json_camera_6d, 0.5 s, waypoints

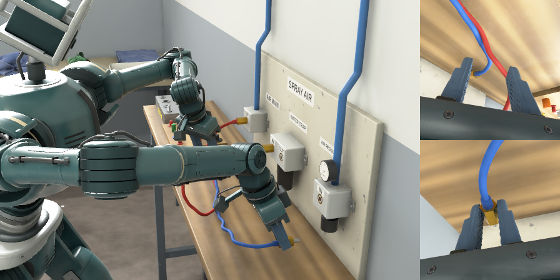R 150 207 1055, 39 82 42, -21 -36 91, 20. L -7 32 1399, 27 74 62, -76 -23 61, 45. Base. Camera 1528, -1 -93 -37
{"right": {"position": [0.150, 0.207, 1.055], "rotation": [-0.896, 0.442, -0.035, -0.213, -0.359, 0.909], "gripper": 0.020}, "left": {"position": [-0.007, 0.032, 1.399], "rotation": [-0.592, 0.632, -0.500, -0.761, -0.234, 0.605], "gripper": 0.045}, "base": [0.000, 0.000, 0.000]}

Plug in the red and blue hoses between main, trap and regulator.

{"right": {"position": [0.164, 0.210, 0.993], "rotation": [-0.894, 0.445, -0.056, -0.232, -0.352, 0.907], "gripper": 0.000}, "left": {"position": [-0.007, 0.032, 1.399], "rotation": [-0.592, 0.632, -0.500, -0.761, -0.234, 0.605], "gripper": 0.045}, "base": [0.000, 0.000, 0.000]}
